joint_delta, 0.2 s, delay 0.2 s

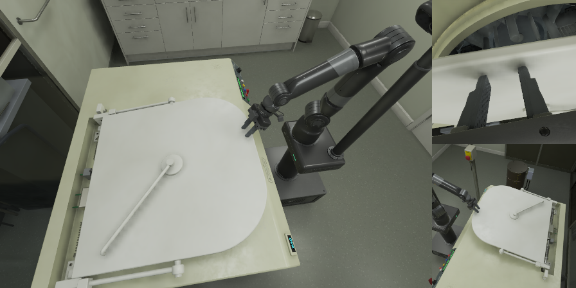R joints 22 -15 32 131 13 33 -6, 466 103 1071, 49 7 -87, -14 99 0, 36. Camera 687 632 1832, -8 -53 -84, -99 14 1

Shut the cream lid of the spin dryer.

R520559549536443466560501
